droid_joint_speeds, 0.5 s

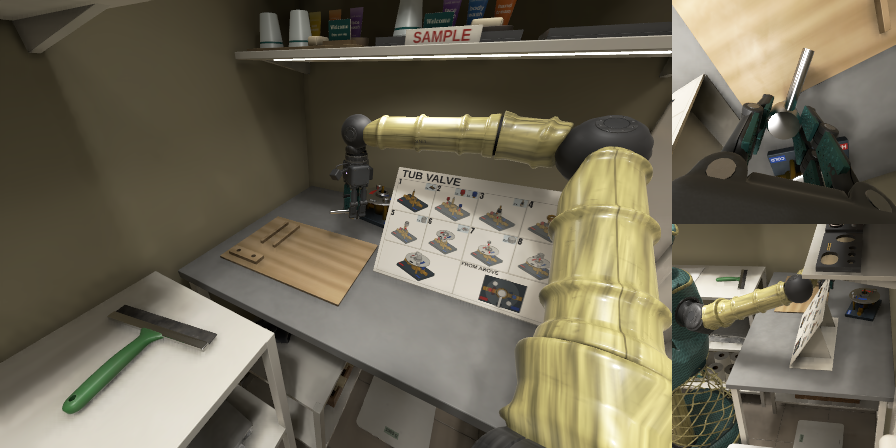R joints 140 59 43 98 113 86 -49, 717 -458 124, 0 0 -100, 98 -22 0, 38. Torso joints 464. Base. Head -30 31. Camera 128 -46 496, 74 -43 -52, -51 -86 0

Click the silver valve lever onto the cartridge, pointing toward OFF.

[-0.10, -0.04, 0.06, -0.57, 0.01, 0.18, -1.05, 0.75, 0.000, 0.000, 0.000, 0.000, 0.00, 0.00]
